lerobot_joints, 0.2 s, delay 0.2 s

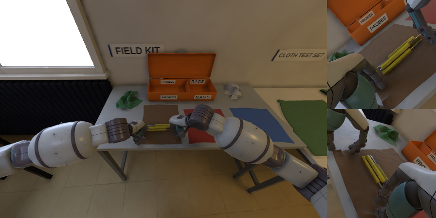R joints 57 44 -52 124 40 -74 28, 579 -74 860, -5 -3 -100, 82 58 -6, 3, tips 20 45 152, 32 70 156, 4 68 156. L joints 70 55 -73 130 27 -74 66, 561 136 846, -3 1 -100, -98 17 3, 42, tips 21 -27 154, 29 -89 155, 6 -90 155. Torso joints 481. Base. Head 0 45. Camera 196 0 1447, 71 0 -71, 0 -100 0
{"right_j1.pos": 56.7, "right_j2.pos": 43.8, "right_j3.pos": -51.8, "right_j4.pos": 124.5, "right_j5.pos": 39.9, "right_j6.pos": -74.3, "right_j7.pos": 27.6, "right_grip.pos": 3, "right_thumb_x.pos": 19.7, "right_thumb_y.pos": 45.2, "right_thumb_z.pos": 152.1, "right_index_x.pos": 31.6, "right_index_y.pos": 69.7, "right_index_z.pos": 156.2, "right_middle_x.pos": 4.4, "right_middle_y.pos": 68.3, "right_middle_z.pos": 155.6, "left_j1.pos": 69.7, "left_j2.pos": 55.1, "left_j3.pos": -73.4, "left_j4.pos": 130.3, "left_j5.pos": 27.2, "left_j6.pos": -74.1, "left_j7.pos": 66.1, "left_grip.pos": 35, "left_thumb_x.pos": 21.5, "left_thumb_y.pos": -26.9, "left_thumb_z.pos": 153.6, "left_index_x.pos": 29.5, "left_index_y.pos": -89.3, "left_index_z.pos": 155.0, "left_middle_x.pos": 5.6, "left_middle_y.pos": -89.7, "left_middle_z.pos": 154.5, "t1.pos": 481.5, "forward.pos": 0.0, "left.pos": 0.0, "turn_left.pos": 0.0, "pan.pos": 0.1, "tilt.pos": 45.1}

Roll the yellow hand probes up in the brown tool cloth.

{"right_j1.pos": 56.7, "right_j2.pos": 43.8, "right_j3.pos": -51.8, "right_j4.pos": 124.4, "right_j5.pos": 39.9, "right_j6.pos": -74.3, "right_j7.pos": 27.6, "right_grip.pos": 0, "right_thumb_x.pos": 20.8, "right_thumb_y.pos": 47.7, "right_thumb_z.pos": 152.4, "right_index_x.pos": 30.6, "right_index_y.pos": 64.5, "right_index_z.pos": 155.2, "right_middle_x.pos": 5.1, "right_middle_y.pos": 65.3, "right_middle_z.pos": 155.7, "left_j1.pos": 69.6, "left_j2.pos": 55.0, "left_j3.pos": -73.6, "left_j4.pos": 130.1, "left_j5.pos": 27.0, "left_j6.pos": -74.1, "left_j7.pos": 66.0, "left_grip.pos": 36, "left_thumb_x.pos": 21.6, "left_thumb_y.pos": -26.6, "left_thumb_z.pos": 153.6, "left_index_x.pos": 29.4, "left_index_y.pos": -89.4, "left_index_z.pos": 154.9, "left_middle_x.pos": 5.6, "left_middle_y.pos": -90.2, "left_middle_z.pos": 154.3, "t1.pos": 481.5, "forward.pos": -0.1, "left.pos": 0.0, "turn_left.pos": 0.0, "pan.pos": 0.1, "tilt.pos": 45.0}
